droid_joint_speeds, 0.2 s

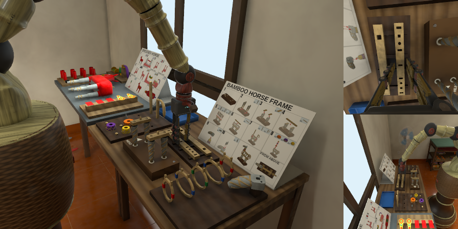R joints 4 36 36 76 0 32 -93, 641 -42 782, -1 0 -100, -100 3 1, 38. Torso joints 251. Base. Camera 109 -818 1320, 48 77 -42, 86 -52 2

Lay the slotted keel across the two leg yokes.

[0.00, 0.07, 0.01, -0.04, 0.00, -0.05, 0.00, 0.72, 0.000, 0.000, 0.000, 0.00]
